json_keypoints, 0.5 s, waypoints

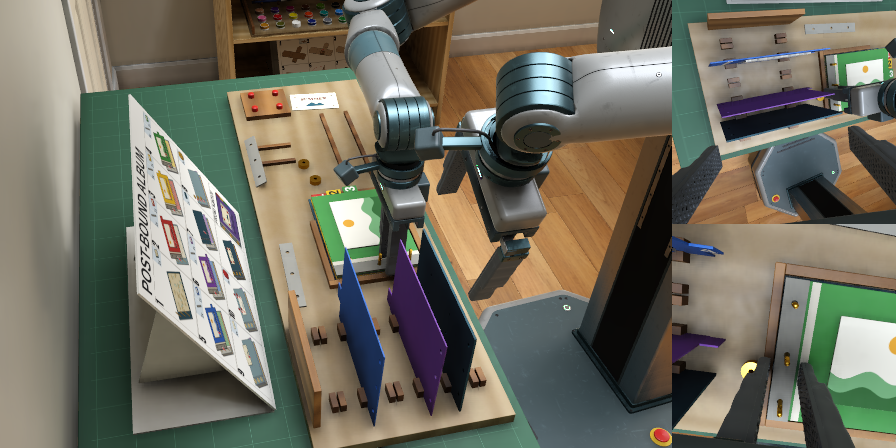R 566 91 45, 0 0 -100, -10 -99 0, 29. L 585 327 304, -3 -36 -93, -8 -93 36, 128. Base. Camera 959 926 924, -25 -71 -66, -95 31 3
{"right": {"points": [565.9, 91.1, 165.0, 568.0, 115.4, 44.9, 563.1, 66.7, 45.0]}, "left": {"points": [589.2, 369.7, 415.6, 579.3, 258.1, 330.0, 591.2, 395.8, 277.1]}, "base": [0.0, 0.0, 0.000]}

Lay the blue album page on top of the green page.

{"right": {"points": [578.0, 72.5, 211.1, 574.9, 110.8, 95.2, 575.8, 67.0, 89.2]}, "left": {"points": [589.2, 369.8, 415.6, 579.2, 258.2, 330.0, 591.1, 395.9, 277.1]}}
